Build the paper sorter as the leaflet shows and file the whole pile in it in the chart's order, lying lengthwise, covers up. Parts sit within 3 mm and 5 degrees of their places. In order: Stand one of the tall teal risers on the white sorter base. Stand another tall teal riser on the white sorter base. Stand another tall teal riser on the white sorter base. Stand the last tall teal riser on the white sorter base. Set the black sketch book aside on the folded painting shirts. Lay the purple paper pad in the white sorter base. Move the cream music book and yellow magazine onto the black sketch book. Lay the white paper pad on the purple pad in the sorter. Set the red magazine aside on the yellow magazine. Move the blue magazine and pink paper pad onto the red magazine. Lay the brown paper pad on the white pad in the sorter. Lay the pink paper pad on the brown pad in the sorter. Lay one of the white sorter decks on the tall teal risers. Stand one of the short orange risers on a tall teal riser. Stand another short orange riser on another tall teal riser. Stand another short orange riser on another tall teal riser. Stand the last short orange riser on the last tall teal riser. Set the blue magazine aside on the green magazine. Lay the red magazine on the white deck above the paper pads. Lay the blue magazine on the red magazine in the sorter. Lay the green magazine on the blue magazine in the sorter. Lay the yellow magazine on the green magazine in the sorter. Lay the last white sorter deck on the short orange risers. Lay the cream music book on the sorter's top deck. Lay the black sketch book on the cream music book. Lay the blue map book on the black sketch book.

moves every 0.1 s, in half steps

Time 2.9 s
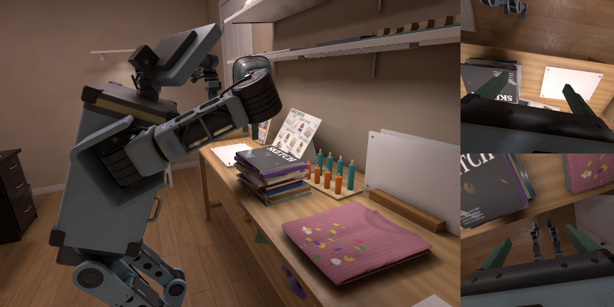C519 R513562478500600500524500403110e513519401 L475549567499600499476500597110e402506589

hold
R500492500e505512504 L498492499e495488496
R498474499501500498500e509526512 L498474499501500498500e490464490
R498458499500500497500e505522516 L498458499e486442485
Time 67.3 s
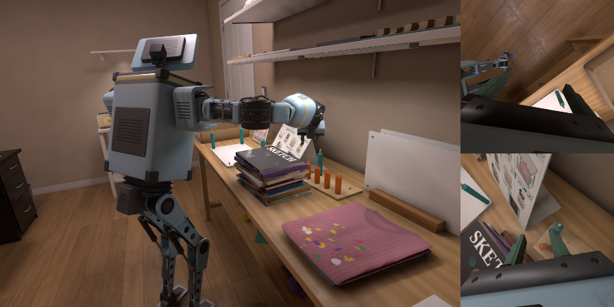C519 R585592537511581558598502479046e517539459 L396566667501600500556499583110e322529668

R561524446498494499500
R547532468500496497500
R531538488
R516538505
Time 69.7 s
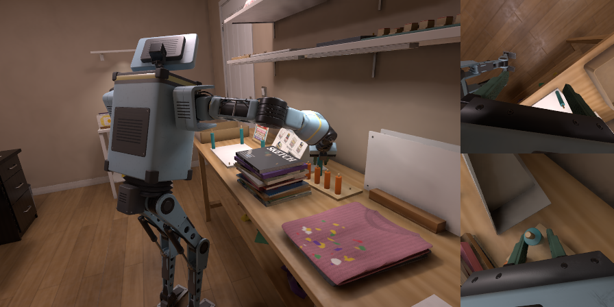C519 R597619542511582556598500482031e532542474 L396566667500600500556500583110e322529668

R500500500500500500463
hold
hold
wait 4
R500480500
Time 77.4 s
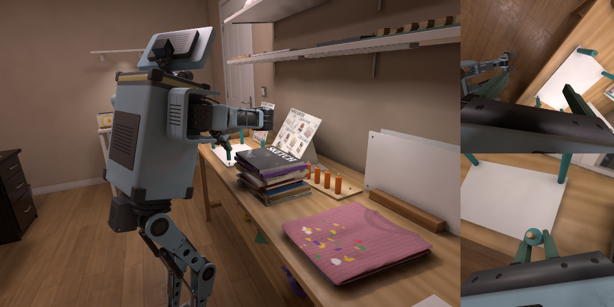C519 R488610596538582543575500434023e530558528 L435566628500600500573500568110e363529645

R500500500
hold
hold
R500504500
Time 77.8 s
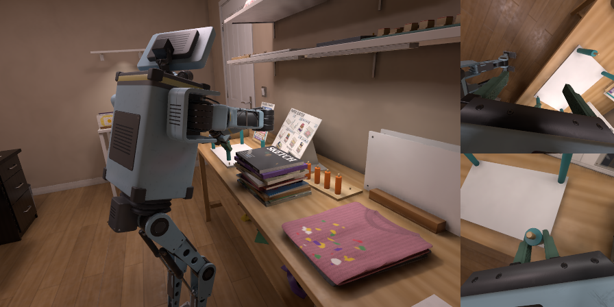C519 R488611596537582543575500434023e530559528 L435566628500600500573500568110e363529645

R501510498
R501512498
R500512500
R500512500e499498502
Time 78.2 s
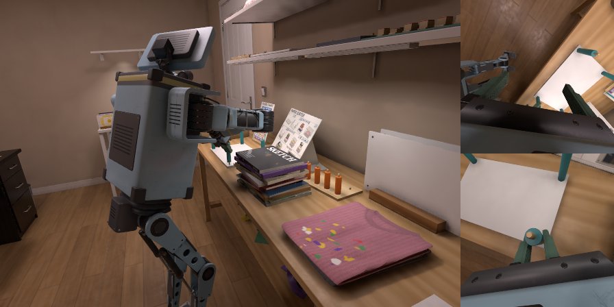C519 R488613596537582543575500434023e530560527 L435566628500600500573500568110e363529645

R500510500
R500510500
R500512500
R500512500
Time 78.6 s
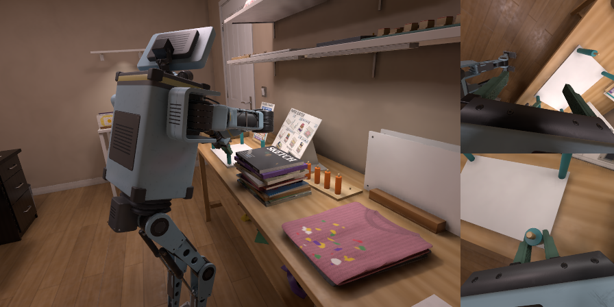C519 R488616596537582543575500434023e530560527 L435566628500600500573500568110e363529645

R498510499
R498510499
R500510500
hold
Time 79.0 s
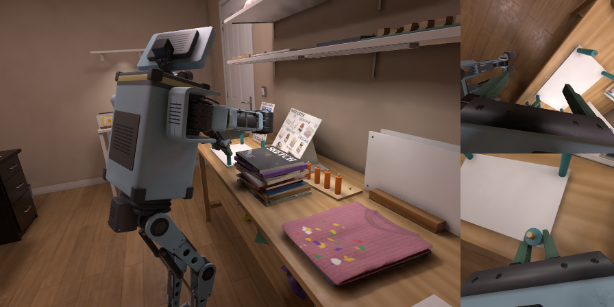C519 R488617596538582543575500434023e529561527 L435566628500600500573500568110e363529645

hold
hold
R500500500500500500500
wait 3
R502500501500500500523
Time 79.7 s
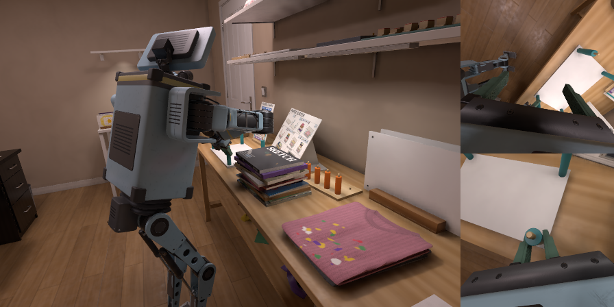C519 R488617596538582544575500434023e529562527 L435566628500600500573500568110e363529645

hold
hold
R500500500
R495498496 L499500504500500500460
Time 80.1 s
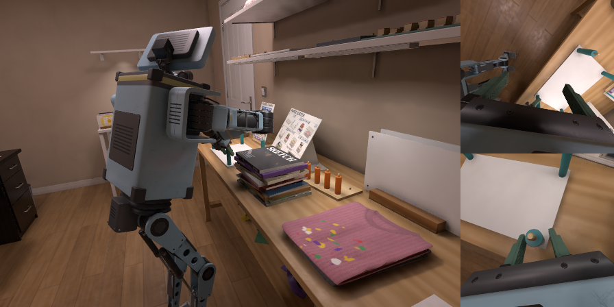C519 R488617596538582544575500434046e529562527 L435566628500600500573500568110e363529645

R486490485 L495500514500500500460
R478480476 L493504520500500500460
R473472470498498499500 L493510522500500500460
R470470470496492499500 L495520524500498500460
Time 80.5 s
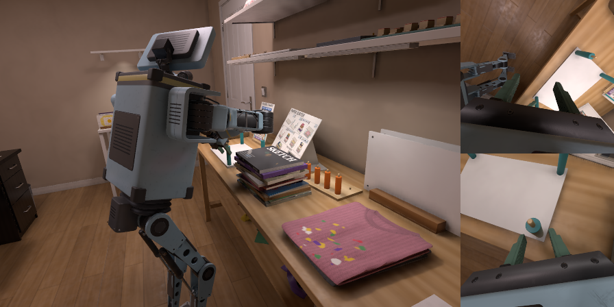C519 R483613591538582544576500435046e529561528 L433567631501600500573500568061e361530645

R474474475490482500500e505476504 L498532526502498501469
R478478479487474500484 L500542527
R482478481484470501500 L501542526
R483478482484468501500 L500538520500498500500
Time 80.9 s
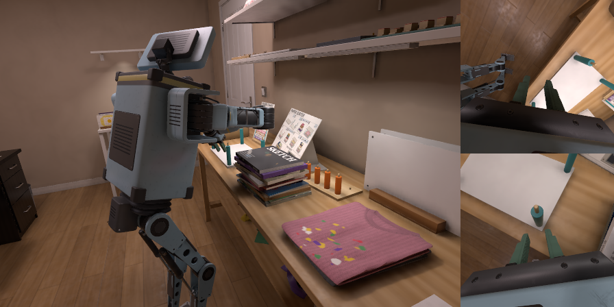C519 R479608586531585543585496447032e531556527 L433574636500600501573500569030e359534645

R485476486484468501500 L499528514
R487476488483468500500 L500518510
R490474493483468500500 L501508506
R495474496484468501500e510466493
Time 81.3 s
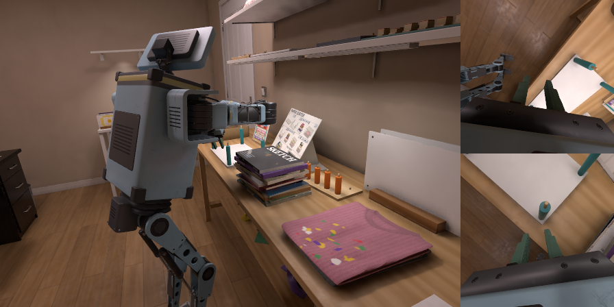C519 R476602583520590538596490473030e533550526 L433579639500600501572500569030e358535644

R500474500484468501500
R503476502484468501500
R504478505484468501500
R505478506484468501500
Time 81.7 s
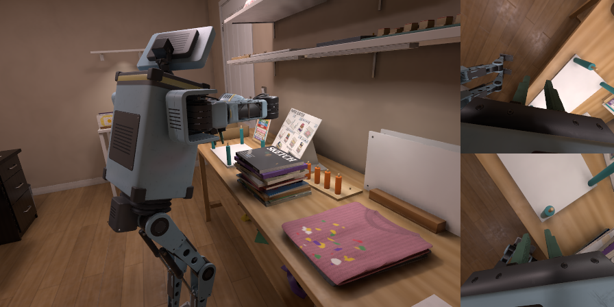C519 R476597584512594531599488499030e535544525 L433579639500600501572499569030e358535644

R507478508484468501500
R511480508484468501500
R513482510484468501500
R514486511484468501500
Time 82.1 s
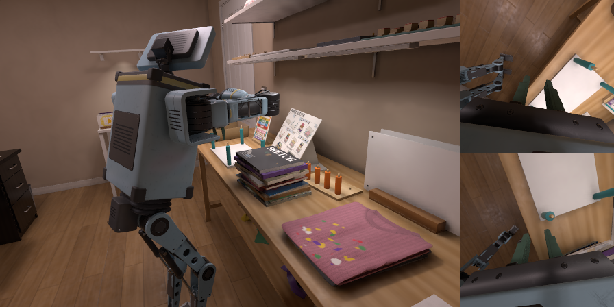C519 R478593586505597522596490525030e535541524 L433579639500600501572499569030e358535644

R513492512486472499500
R513496512488476499500
R510498510493482500500e496490505
R505500506494490501500
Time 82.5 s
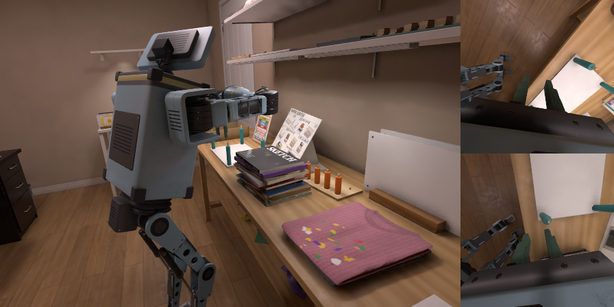C519 R481591588502599514590492543030e534539526 L433579639500600501572499569030e358535644

R503500502497496500500
hold
hold
hold
B500498499
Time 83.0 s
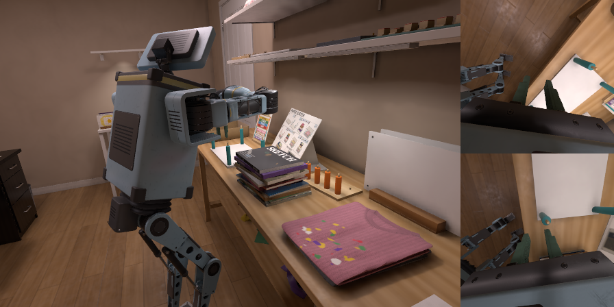C519 R481591588502599513589493545030e534539526 L433579639500600501572499569030e358535644

B499495496
B499491492
B499487489
B498483486
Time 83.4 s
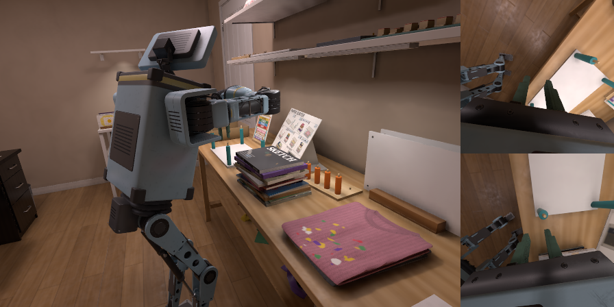C519 R485591584502599512590493543030e537539520 L438579636500600501574499568030e363535643

B497479483
B497475480
B497472477
B496470475
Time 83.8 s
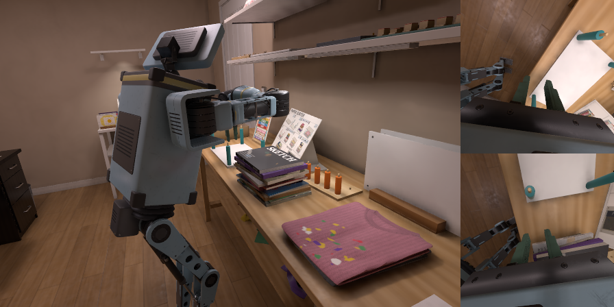C519 R496591571503599512593493537030e543539505 L451579626500600501578499563030e377535637

B496468473
B496466472
B495464471
B495463470
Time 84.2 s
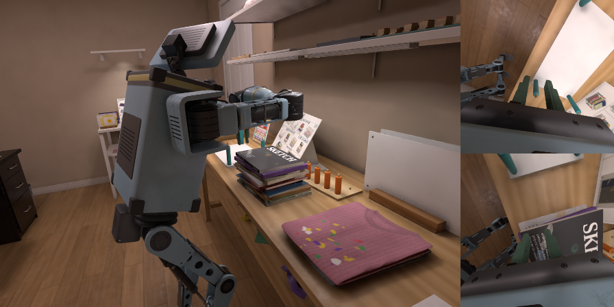C519 R509592552504599512595493529030e551539482 L469579611500600501583500556030e396535628

B495463469
B495463468
B495463469
B495463470
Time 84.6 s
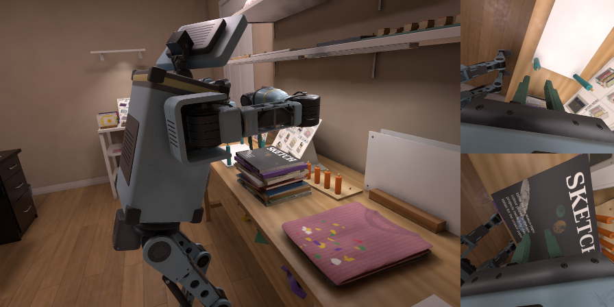C519 R522592530505599512598493520030e556539455 L488579592500600501588500548030e417535616

B495465471
B496467472
B496469474
B496471476
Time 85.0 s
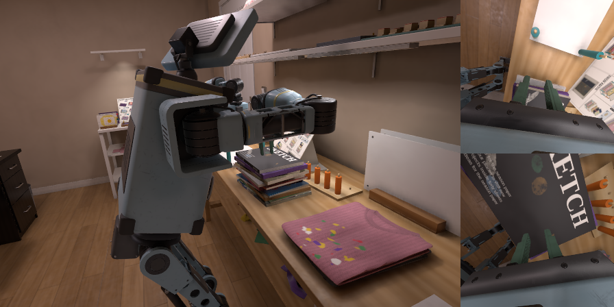C519 R531592508506599511599493511030e559539432 L503579573500600501591500540030e435535603

B497474479
B498477481
B498481484
B498485487
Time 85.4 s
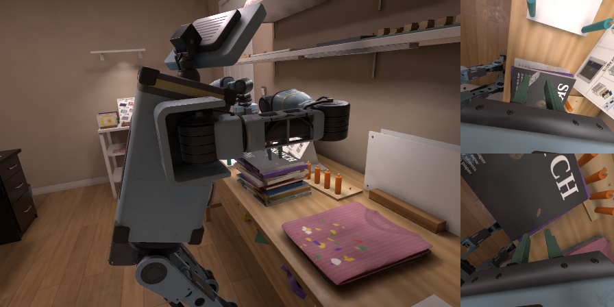C519 R537592493506599511600493505030e561539415 L513579559500600501594500535030e446535594

B498488491
B499492494
hold
hold
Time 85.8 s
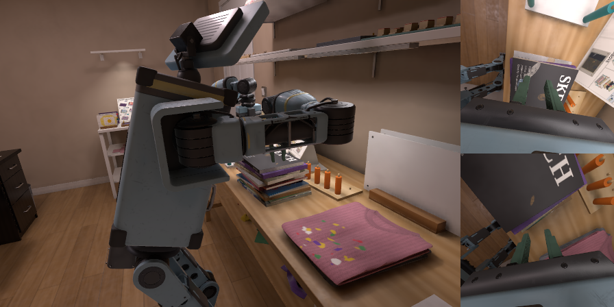C519 R539591487507599511600493503030e561539409 L516579554500600501594499533030e450535590

hold
hold
hold
hold
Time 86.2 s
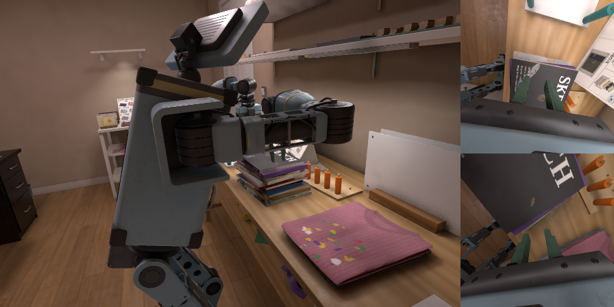C519 R539591488507599511600493503030e561539409 L516579555500600501594499533030e449535590

hold
hold
R505502504497494500500 L502510507
R511504508493486502500 L505522514
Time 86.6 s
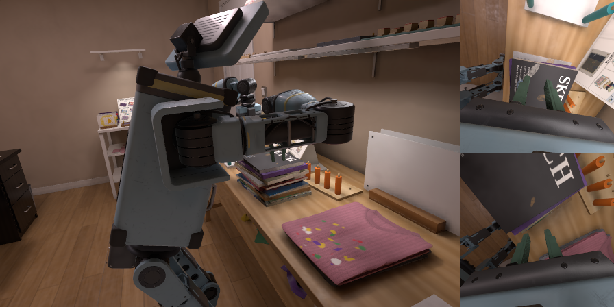C519 R539592488507599510600493505030e560539410 L516580555500600501594499533030e449535590

R516506515492478504500 L508536523502498501500
R520508517489474504500 L510544530
R519508514488472503500 L510546530500498500500
R519506514489474504500 L510542527500498500500
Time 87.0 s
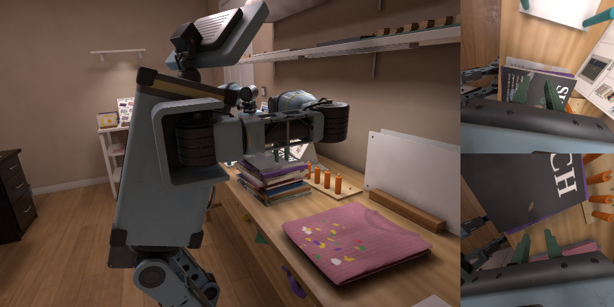C519 R543593491503600504598496521030e559539415 L517588560500600501594500534030e448538591

R515504514492480504500 L508532523502498501500
R511504508494486501500 L506522515
R506502505497492500500 L502512507
hold
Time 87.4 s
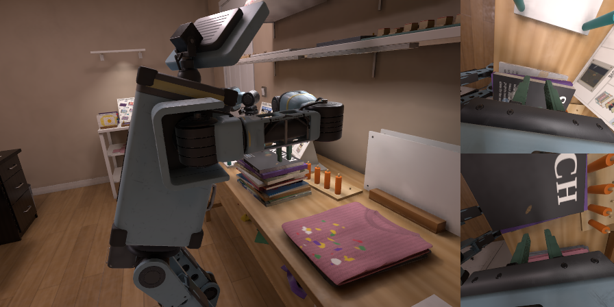C519 R546594494501600498594500535030e558540418 L519594565499600502594500535030e448540591

hold
hold
R501512498500502500540 L502512504497500500540
R502526497 L502526507
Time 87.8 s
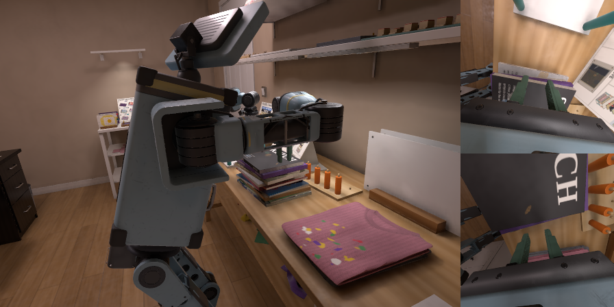C519 R546595494501600498594500535031e558540418 L519595565499600501594500535036e448540591

R501534498 L502534507497498500500
R500534500 L502534504
R500530500 L500530500
R499524502 L500524497
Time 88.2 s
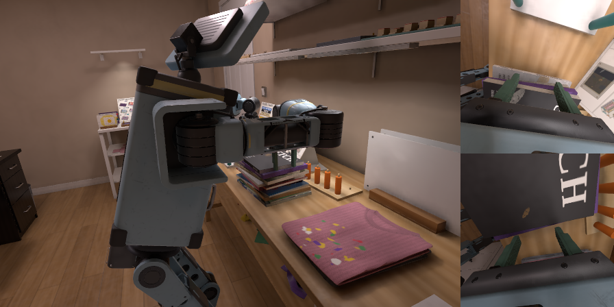C519 R546603493500600498594500535070e558544418 L519603566499600500593501536070e448542591

R499512504e498498506 L502514497
R498504506 L504504495
R497500510 L504500488
R494500515 L505500484
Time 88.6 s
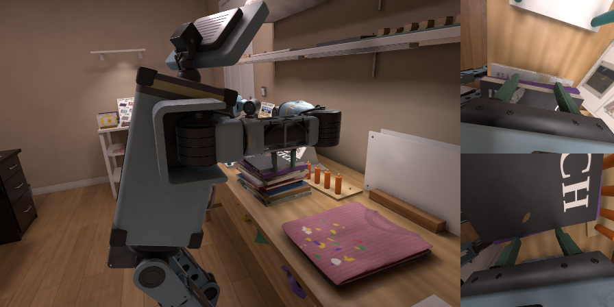C519 R545604495500600498594500535070e557544420 L520604564499600500593501536070e449543590

R495500516 L505500484
R494500518 L506500482
R492500517503500500500
hold
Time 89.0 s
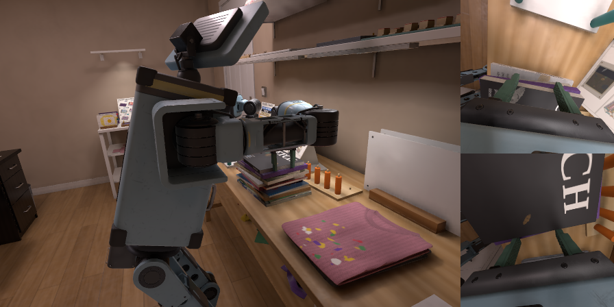C519 R545604495501600496594500535070e556544421 L520604564498600502593501536071e450543590

hold
R491484518 L507484480494502498500e508488499
R492466517 L508466479
R495446506507498500500 L510448470
